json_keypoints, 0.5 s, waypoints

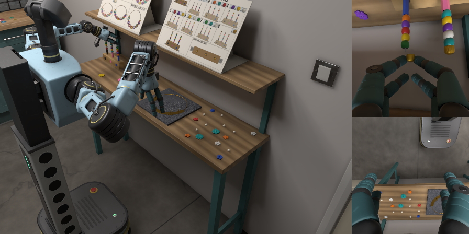R 250 -350 1072, 0 0 -100, 0 100 0, 112, tips 19 -66 131, 19 66 131, -19 66 131, -19 -66 131. L 631 484 987, 83 -12 -55, 14 99 0, 9, tips 18 13 131, 19 -12 131, -19 -10 130, -19 10 130. Base. Camera -314 -1143 1706, 54 61 -58, 75 -66 1
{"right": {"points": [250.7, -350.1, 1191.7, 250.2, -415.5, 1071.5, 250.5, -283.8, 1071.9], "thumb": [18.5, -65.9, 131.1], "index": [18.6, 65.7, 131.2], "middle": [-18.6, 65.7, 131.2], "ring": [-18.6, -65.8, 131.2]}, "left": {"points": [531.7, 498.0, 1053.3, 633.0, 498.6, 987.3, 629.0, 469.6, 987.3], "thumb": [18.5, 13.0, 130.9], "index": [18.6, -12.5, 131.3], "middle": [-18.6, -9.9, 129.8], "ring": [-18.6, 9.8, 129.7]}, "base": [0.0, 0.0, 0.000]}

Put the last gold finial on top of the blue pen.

{"right": {"points": [251.1, -350.3, 1191.5, 250.5, -415.8, 1071.3, 250.9, -284.1, 1071.8], "ring": [-18.6, -65.7, 131.2]}, "left": {"points": [526.9, 475.7, 1052.1, 627.6, 485.5, 986.7, 627.6, 465.5, 986.8], "thumb": [18.5, 9.7, 130.3], "index": [18.6, -7.4, 130.0], "middle": [-18.6, -10.1, 129.9], "ring": [-18.6, 10.1, 129.8]}, "base": [0.0, 0.2, 0.000]}
